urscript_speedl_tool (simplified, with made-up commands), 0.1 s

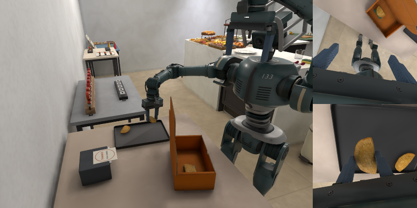R -42 558 964, -7 100 -2, -87 -7 -48, 43. L 274 133 614, 0 100 0, -58 0 82, 110. Base. Camera 657, -1 44 90, 100 3 0

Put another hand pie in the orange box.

right: speedl(in_tool([0.125, -0.177, -0.096, -0.14, -0.04, 0.22]), a=5)
right: rq_move(158)
left: speedl(in_tool([0.000, 0.000, 0.000, 0.00, 0.00, 0.00]), a=5)
left: rq_move(0)
set_base([0.000, 0.000, 0.00])
